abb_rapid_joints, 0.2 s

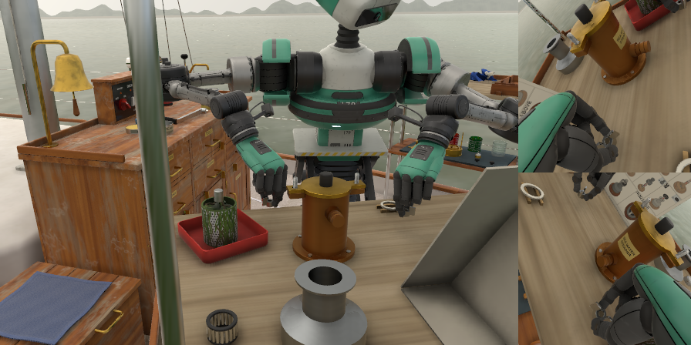R joints 93 74 -87 114 94 -52 -10, 490 -219 932, 0 0 -100, 68 74 0, 5, tips 15 32 124, 16 60 125, 6 44 69, -10 40 61, -21 40 55. L joints 72 41 -61 106 63 -69 16, 535 56 932, 1 -1 -100, -74 67 -1, 4, tips 15 -33 124, 15 -61 126, 6 -44 68, -10 -41 60, -21 -40 55. Torso joints 226. Base. Camera 1340 -216 1309, -94 -3 -35, -3 100 -1
T_ROB_R: MoveAbsJ [92.9,74.1,-86.6,113.9,93.9,-52.4,-9.6], vmax, fine, tool0;
T_ROB_R: g_MoveTo 4.8;
T_ROB_R: Set_thumb [15.3,32.1,124.2];
T_ROB_R: Set_index [15.8,59.6,125.4];
T_ROB_R: Set_middle [6.3,44.4,68.6];
T_ROB_R: Set_ring [-9.9,40.0,60.9];
T_ROB_R: Set_little [-20.8,39.7,54.7];
T_ROB_L: MoveAbsJ [71.6,40.7,-61.0,105.6,63.2,-68.8,15.6], vmax, fine, tool0;
T_ROB_L: g_MoveTo 4.4;
T_ROB_L: Set_thumb [15.4,-32.9,124.4];
T_ROB_L: Set_index [15.4,-60.7,125.6];
T_ROB_L: Set_middle [6.3,-43.9,68.2];
T_ROB_L: Set_ring [-9.6,-40.5,60.2];
T_ROB_L: Set_little [-21.2,-40.0,54.8];
Set_torso [226.4];
Set_base [0.0,0.0,0.0];

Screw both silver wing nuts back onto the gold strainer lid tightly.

T_ROB_R: MoveAbsJ [96.4,72.0,-82.8,111.6,97.2,-58.7,-9.0], vmax, fine, tool0;
T_ROB_R: g_MoveTo 0.0;
T_ROB_R: Set_thumb [16.1,40.0,122.2];
T_ROB_R: Set_index [17.3,52.1,123.1];
T_ROB_R: Set_middle [6.3,44.3,66.4];
T_ROB_R: Set_ring [-9.9,40.1,58.5];
T_ROB_R: Set_little [-20.7,39.7,53.1];
T_ROB_L: MoveAbsJ [76.3,38.1,-58.9,103.8,66.3,-74.0,15.9], vmax, fine, tool0;
T_ROB_L: g_MoveTo 0.0;
T_ROB_L: Set_thumb [16.1,-41.0,122.4];
T_ROB_L: Set_index [16.5,-52.8,123.3];
T_ROB_L: Set_middle [6.3,-43.8,65.9];
T_ROB_L: Set_ring [-9.7,-40.5,57.9];
T_ROB_L: Set_little [-21.2,-41.0,53.4];
Set_base [-0.1,0.0,0.0];
